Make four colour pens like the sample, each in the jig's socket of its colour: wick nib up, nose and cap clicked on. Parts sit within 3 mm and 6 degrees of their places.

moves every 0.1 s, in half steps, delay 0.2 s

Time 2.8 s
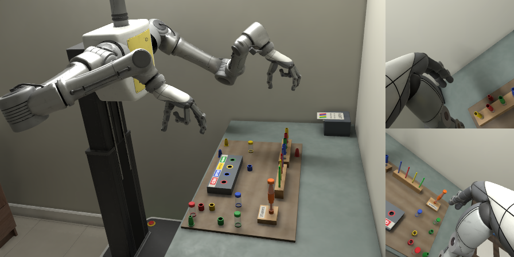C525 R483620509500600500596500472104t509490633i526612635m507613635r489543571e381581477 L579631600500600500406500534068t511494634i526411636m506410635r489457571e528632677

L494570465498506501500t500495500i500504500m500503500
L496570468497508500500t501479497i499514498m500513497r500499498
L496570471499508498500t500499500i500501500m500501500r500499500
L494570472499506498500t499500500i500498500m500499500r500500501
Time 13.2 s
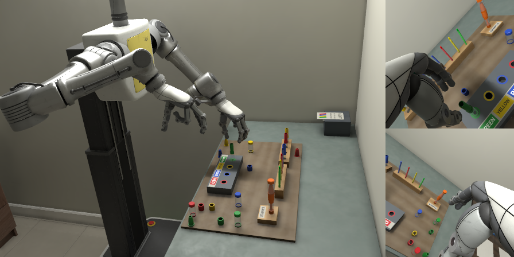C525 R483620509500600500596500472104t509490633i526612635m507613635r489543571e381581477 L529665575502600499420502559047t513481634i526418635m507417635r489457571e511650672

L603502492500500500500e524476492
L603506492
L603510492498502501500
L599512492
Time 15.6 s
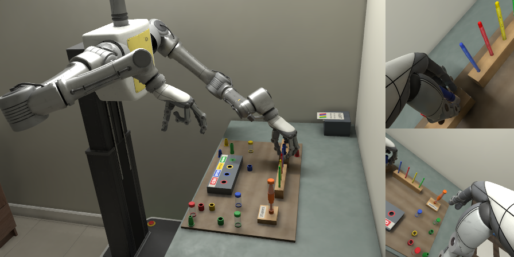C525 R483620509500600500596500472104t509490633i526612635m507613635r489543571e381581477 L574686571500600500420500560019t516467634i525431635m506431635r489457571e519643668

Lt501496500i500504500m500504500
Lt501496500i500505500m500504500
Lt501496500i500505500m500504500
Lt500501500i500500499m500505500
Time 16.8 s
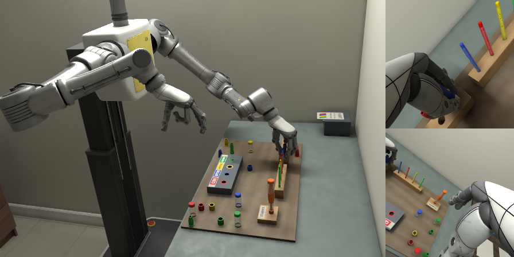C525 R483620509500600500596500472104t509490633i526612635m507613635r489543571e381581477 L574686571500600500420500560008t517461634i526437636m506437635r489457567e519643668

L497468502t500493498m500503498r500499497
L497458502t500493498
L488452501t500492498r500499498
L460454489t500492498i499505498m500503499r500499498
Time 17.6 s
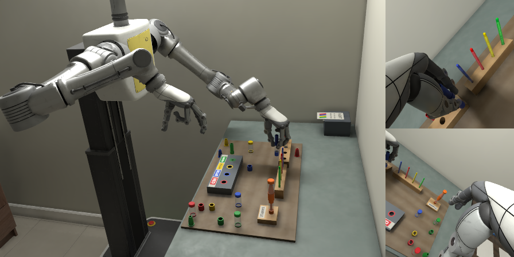C525 R483620509500600500596500472104t509490633i526612635m507613635r489543571e381581477 L560672566500600500420500560008t517461634i526437635m507437635r489454561e517643665

L392496465t500491497e468518464
L394500466500498500500t500491497e463520460
L394504466t500491497
L395510468t500491497
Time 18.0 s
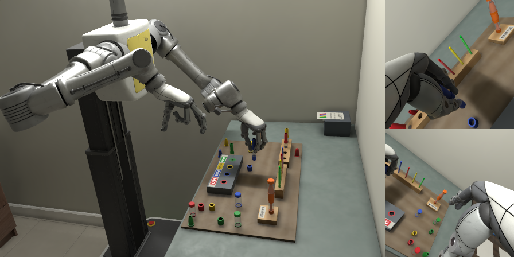C525 R483620509500600500596500472104t509490633i526612635m507613635r489543571e381581477 L537671558501600499420502560007t517461634i526437635m507437635r489454560e510648658

L404514471500500500500t500491497
L427516479t500491497
L456514487t500491497
L479508495t500491497
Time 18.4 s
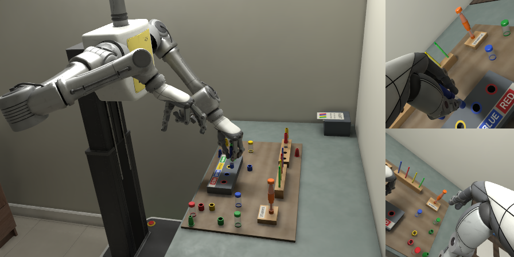C525 R483620509500600500596500472104t509490633i526612635m507613635r489543571e381581477 L517674551502600499419502559007t517461634i526437635m507437635r489454560e500653651

Lt500492497
Lt500492497
Lt500492498
Lt500491498
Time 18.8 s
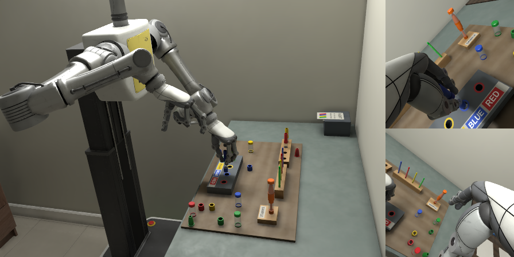C525 R483620509500600500596500472104t509490633i526612635m507613635r489543571e382580477 L515676550501600499419502559007t517461634i526438635m507437635r489454560e499654650

L501502502t500491498
L503506500t500491497
L503508500t500491497
L501508502t500491497
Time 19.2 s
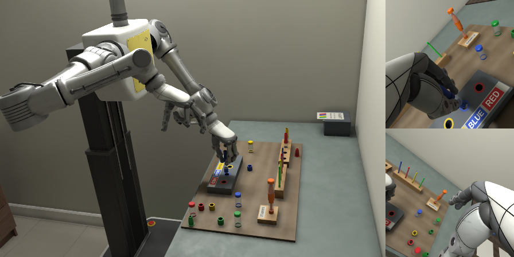C525 R483620509500600500596500472104t509490633i526612635m507613635r489543571e381581477 L515677550501600499420502559007t517461634i526438635m507437635r489454560e499654650

L500508503t500491497
L498510504t500492497
L498510504496500498500t500492497e502500506
L498508504495500496500t500492497
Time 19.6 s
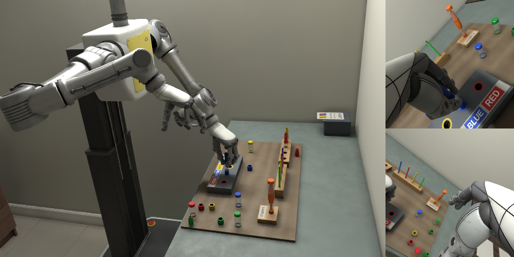C525 R483620509500600500596500472104t509490633i526612635m507613635r489543571e381581477 L515679550501600499420502559007t517461634i526438635m507437635r489454560e498654651

L496508505495500496500t500491498
L498510507496500498500t500492498
L496510505494500499500t500492498
L498506504t500491497
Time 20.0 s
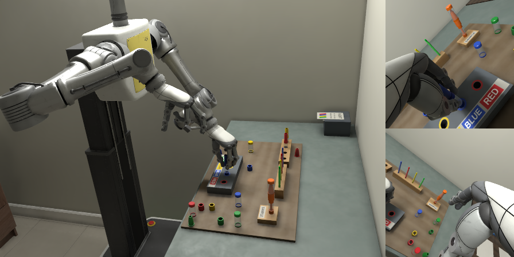C525 R483620509500600500596500472104t509490633i526612635m507613635r489543571e381580477 L515681550504600496420506559008t517461634i526438635m507437635r489454560e498655654

Lt500491497
L498500501t500491497
Lt500492498
Lt499492498
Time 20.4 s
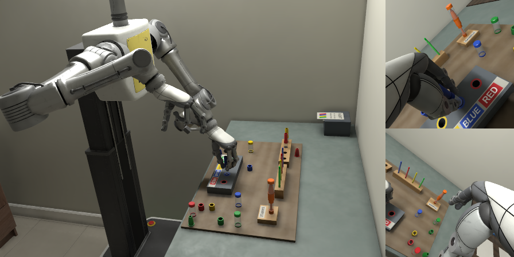C525 R483620509500600500596500472104t509490633i526612635m507613635r489543571e381580477 L515683550504600494420507559007t517461634i526438635m507437635r489454560e497656655

Lt500496499i500503499m500502499
L500498503t500499500i500499500m500500501
L500500503t500500499m500499500
Lt500501500
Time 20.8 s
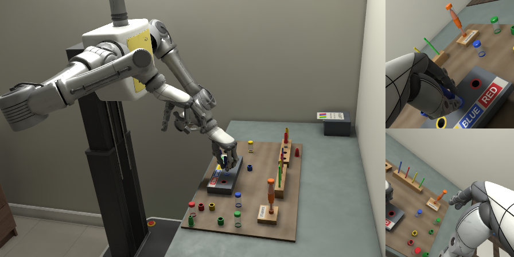C525 R483620509500600500596500472104t509490633i526612635m507613635r489543571e381580477 L515683550504600494420507559009t516462634i526437635m507437635r489454560e497656655

Li500499500m500499500
Lt500501500m500498500
L498488504t499504500i500495500m500494500r500500501
L498474504t499508500i500492500m500491500r500502505
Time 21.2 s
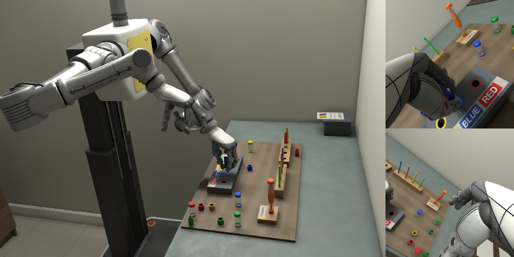C525 R483620509500600500596500472104t509490633i526612635m507613635r489543571e381580477 L515683550504600494420507559012t516463634i526435635m507435636r489454560e497656655

L498452501t498511500i500489500m500490500r500501506
L498428501t498512500i500489500m500490500r500501506e517480475
L504428505502498499500t498510500i500490500m500491500r500501506e521478477
L512448513502494499500
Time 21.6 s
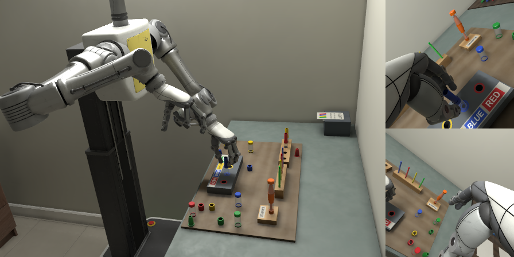C525 R483620509500600500596500472104t509490633i526612635m507613635r489543571e381580477 L515673550504600494420507559034t514474634i526424635m507424635r489455566e499654652

L531468529501490502500r500501503
L558480549501482502500
L576490563501474502500
L582496569501472502500e520498535
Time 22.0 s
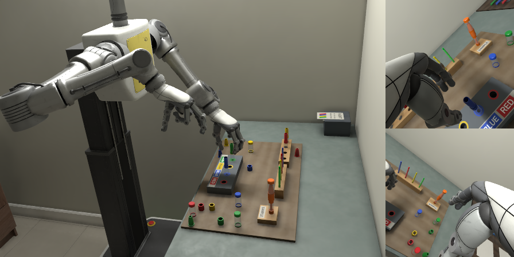C525 R483620509500600500596500472104t509490633i526612635m507613635r489543571e381580477 L522665556504600495415506552046t513480634i526418635m507418636r489457571e503652653

L581500567501470502500e521496532
L583502566501468502500e532486536
L584502567503468500500e556466546
L585502569503468500500e559462546
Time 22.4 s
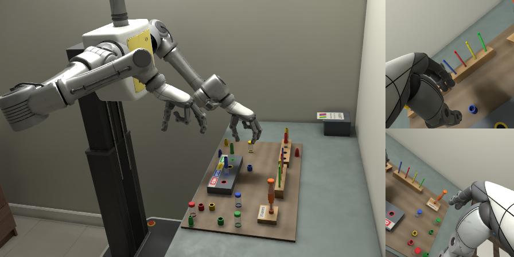C525 R483620509500600500596500472104t509490633i526612635m507613635r489543571e381581477 L541665571502600496405504531046t513481634i526418635m507418636r489457571e508651662

L584504570501468502500e536476536
L582504569501468502500e517486527
L581504567501468502500e513488521
L582506569501468502500e514488519
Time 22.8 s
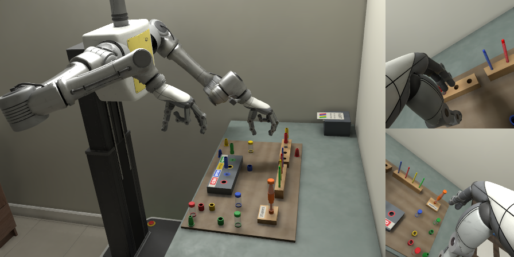C525 R483620509500600500596500472104t509490633i526612635m507613635r489543571e381581477 L559666586502600498400502508046t513481634i526418635m507418636r489457571e516646671

L581508567503472500500e516488518
L580508565503474500500e516486515
L567508555501478502500e513486511
L546504539500484500500e510490507
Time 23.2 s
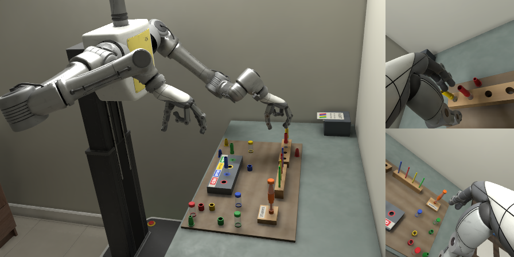C525 R483620509500600500596500472104t509490633i526612635m507613635r489543571e381581477 L578668600500600500401500485046t513481634i526418635m507418636r489457571e519643676

L524500522500492497500
L507500510
hold
hold
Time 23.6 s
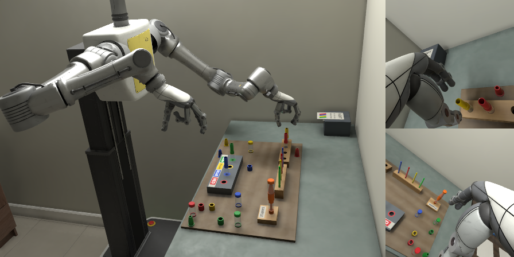C525 R483620509500600500596500472104t509490633i526612635m507613635r489543571e381581477 L585669606500600500402500478046t513481634i526418635m507418636r489457571e521642677

hold
L497512502t501495500i500503500m500504500
L497528502t501494500i500505500m500505500
L498540501t501494500i500505500m500505500
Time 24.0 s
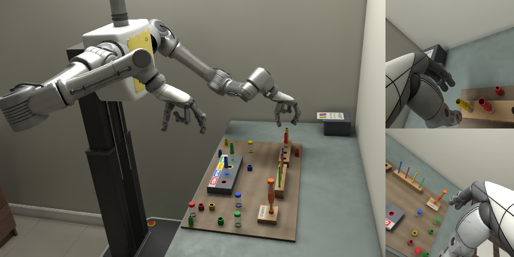C525 R483620509500600500596500472104t509490633i526612635m507613635r489543571e381581477 L584670606500600500402500478045t514480634i526418635m507419636r489457571e520642677

L498548501t501495500i500505500m500505500
L497550502t501496500i500505500m500505500
L498544504t501496500i500505500m500505500
L500530503t501496500i500505500m500505500
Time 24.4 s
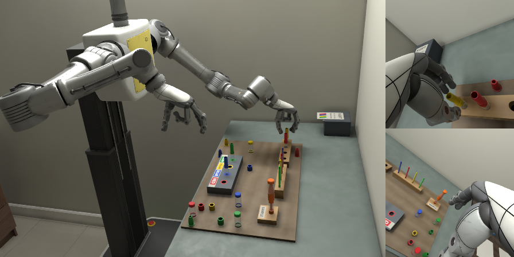C525 R483620509500600500596500472104t509490633i526612635m507613635r489543571e381581477 L584681605500600500402500478031t515472634i526425635m507426636r489457571e517646677

L500520503t501496500i500505500m500505500
L500510503t501496500i500505500m500505500
Lt501496500i500505500m500506500
L497498502t501496500i500505500m500506500
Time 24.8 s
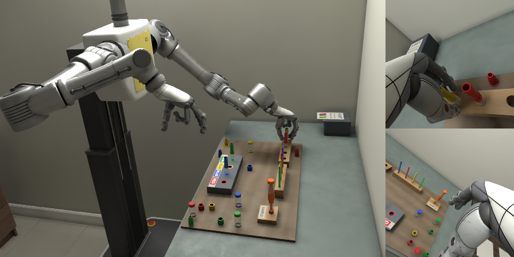C525 R483620509500600500596500472104t509490633i526612635m507613635r489543571e381581477 L584686605500600500402500478020t516468634i526432635m507432636r489457571e516647677

Lt501496500i500505500m500506500
Lt501496500i500505500m500506500
Lt500498500i500506500m500506500
Li499501499m500502499
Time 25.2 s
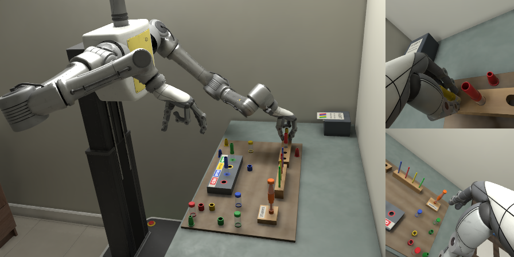C525 R483620509500600500596500472104t509490633i526612635m507613635r489543571e381581477 L584686605500600500402500478010t516464635i526437636m507439636r489457571e515647677

Lt501493498i499502499m500502498r500500499
Lt501488496i499503498m500503497r500500497
Lt501489496i499505498
Lt501490497i499506498m500505498r500500497
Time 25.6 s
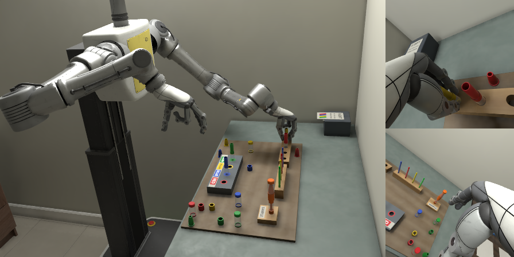C525 R483620509500600500596500472104t509490633i526612635m507613635r489543571e381581477 L584686605500600500402500478008t516463634i526438636m507440635r489457570e515647677

Lt501491498r500500497
Lt501491498r500500497
Lt501490497r500500497
L500496503
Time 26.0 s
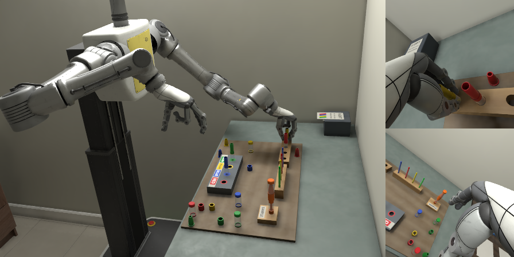C525 R483620509500600500596500472104t509490633i526612635m507613635r489543571e381581477 L584686605500600500402500478007t516462634i526438635m507440635r489457566e515647677

L500484503t501490497r500499497e509490499
L498468501e514486499
L497454502500502500500
L493444500500504500500t501490497r500499498
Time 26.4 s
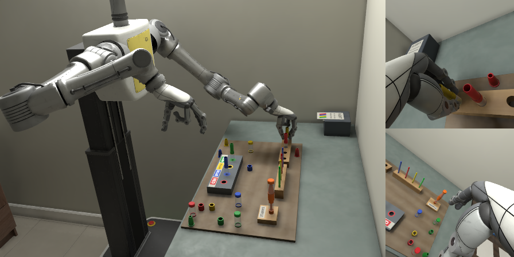C525 R483620509500600500596500472104t509490633i526612635m507613635r489543571e381581477 L584683605500600500402500478007t516462634i526438635m507440635r489456562e517646678

L475432486500512500500t501490497
L452428471500522500500t501490497r500498499
L429438457500528500500t501490497e506492491
L416452450500530500500t501490497e501496484
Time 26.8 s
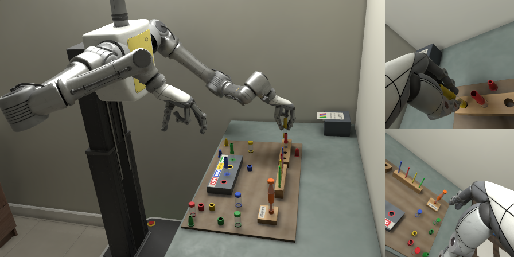C525 R483620509500600500596500472104t509490633i526612635m507613635r489543571e381581477 L579669602501600500401501488007t516462634i526438635m507440635r489454560e519644678

L408466446500532500500t501490497e493504478
L406478442500532500500t501490497e491506474
L406488442500532500500t501490497e490508473
L405494441498534501500t501490497e488508469
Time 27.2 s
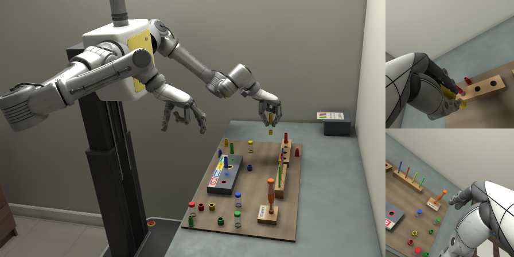C525 R483620509500600500596500472104t509490633i526612635m507613635r489543571e381581477 L560661590502600500401502511007t516462634i526438635m507440635r489453561e518644674

L404502444498532501500t501490497e485510469
L404508444500532500500t501490497e497498472
L407516444500532500500t501490497e512484476
L410524444498532501500t501490497e521474477
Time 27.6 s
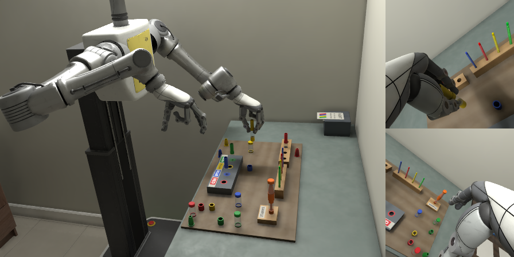C525 R483620509500600500596500472104t509490633i526612635m507613635r489543571e381581477 L539662577502600499406503535007t516462634i526438635m507440635r489453561e516646668

L417542451498530501500t501490497e507486480
L431554459498526501500t501490497e490506483
L454550474498518501500t501490497e485512493
L479538491498512501500t501490497
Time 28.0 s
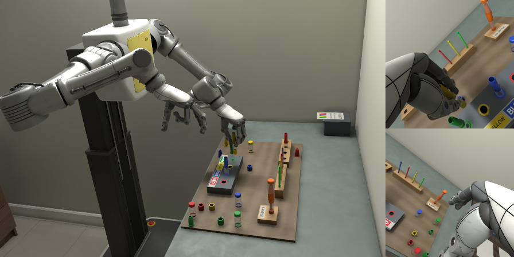C525 R483620509500600500596500472104t509490633i526612635m507613635r489543571e381581477 L522670565503600499416503555007t516462634i526438635m507440635r489453561e517643664

L494522499t501490497
L500508503t501490497
Lt501490497
Lt501490497
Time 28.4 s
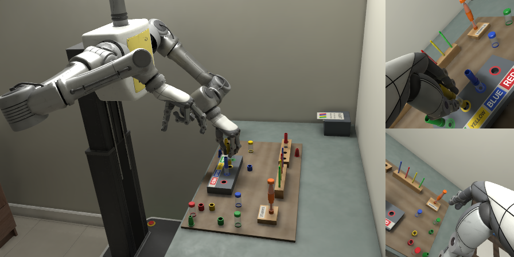C525 R483620509500600500596500472104t509490633i526612635m507613635r489543571e381581477 L519676563502600498419503559007t516462634i526438635m507440635r489453561e516645665

Lt501490497
L498502504t501490497
L498506504t501490497
L500508503t501490497
L498508501t501490497
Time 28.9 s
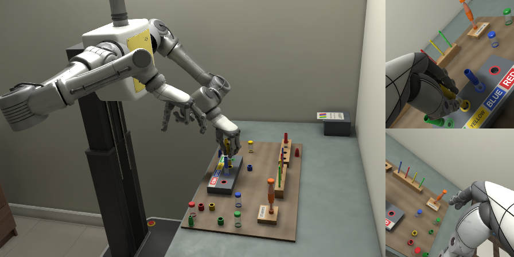C525 R483620509500600500596500472104t509490633i526612635m507613635r489543571e381581477 L519677563502600498419503559007t516462634i526438635m507440635r489453561e515645665

L498510501t501490497
L500510503t501490497
L500510503t501490497
L497510502t501490497
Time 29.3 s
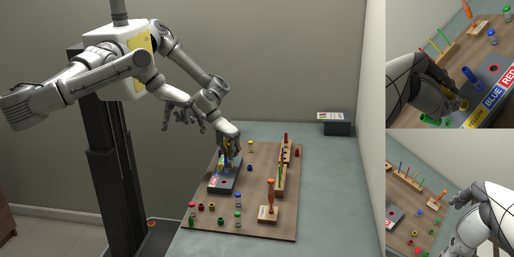C525 R483620509500600500596500472104t509490633i526612635m507613635r489543571e381581477 L519679563502600498419503559007t516462634i526438635m507440635r489453561e515646666

L497510502t501490497
L500508503t501490497
L500508503t501490497
L500506503t501490497
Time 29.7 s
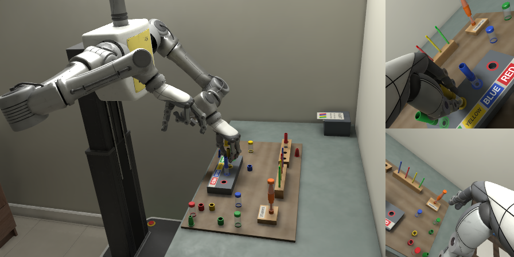C525 R483620509500600500596500472104t509490633i526612635m507613635r489543571e381581477 L519681563502600498419503559007t516462634i526438635m507440635r489453561e514647666

Lt501490497
Lt501490497
Lt501490497
Lt500491497
L497500502t500496499i499502499m500502499
Lt500501500i500499500m500499500
L500500503
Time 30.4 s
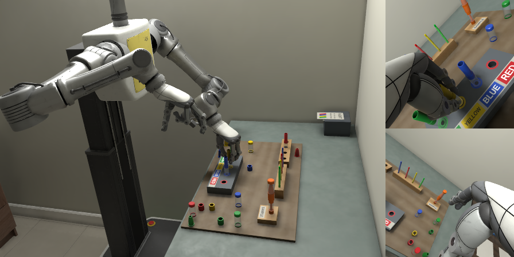C525 R483620509500600500596500472104t509490633i526612635m507613635r489543571e381581477 L519683563502600498419503559007t516462634i526438635m507440635r489453561e513647666

Li500499500m500499500
Lt500501500i500499500m500499500
Lt500502500i500498500m500498500
L498488501t499505500i500494500m500493500r500501502
